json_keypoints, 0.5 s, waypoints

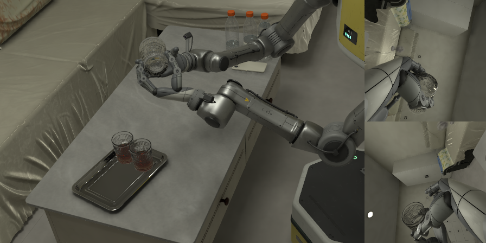R 644 -304 920, 37 61 70, 93 -22 -30, 104, tips 9 -10 133, 25 112 135, 7 113 135, -11 113 131. L 684 -199 972, 5 -67 74, -93 23 28, 63, tips 12 -11 134, 25 -88 135, 6 -93 135, -11 -92 131. Camera 1039 1038 1754, -25 -75 -62, -92 39 -10
{"right": {"points": [599.3, -376.7, 835.5, 586.6, -289.8, 938.0, 701.4, -317.5, 901.1], "thumb": [8.8, -10.0, 133.1], "index": [24.9, 112.2, 134.9], "middle": [6.5, 112.7, 135.3], "ring": [-11.4, 113.1, 131.3]}, "left": {"points": [677.6, -118.2, 883.7, 645.2, -189.6, 983.5, 722.6, -208.5, 960.8], "thumb": [12.2, -11.4, 134.0], "index": [24.5, -88.3, 135.4], "middle": [6.1, -92.5, 135.2], "ring": [-11.4, -91.8, 131.4]}}

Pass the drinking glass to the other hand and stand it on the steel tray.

{"right": {"points": [598.0, -375.0, 836.4, 585.4, -288.1, 938.8, 700.1, -315.9, 902.0]}, "left": {"points": [676.6, -118.4, 884.9, 651.2, -191.4, 982.9, 714.8, -206.9, 964.1], "thumb": [12.2, -43.4, 128.0], "index": [24.1, -70.9, 133.1], "middle": [5.9, -83.4, 134.0], "ring": [-10.4, -85.8, 131.4]}}
